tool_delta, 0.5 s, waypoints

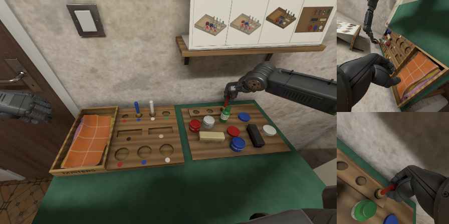R 278 410 478, 1 100 0, -10 0 99, 9, tips 12 26 104, 18 48 105, 3 46 105, -11 42 102, -23 44 92. L -374 297 253, -4 96 28, -99 -1 -11, 19, tips 16 -28 105, 18 -60 105, 3 -60 105, -10 -61 102, -23 -62 92. Base. Head -12 46. Camera 1299, 0 72 69, 100 0 0

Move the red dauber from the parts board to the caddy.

R516499482500501499491t501509498i499494498m500497499r500500500l500500500 L500500500501501500499t500500500i500500500m500500500r500500500l500500500 B501500500
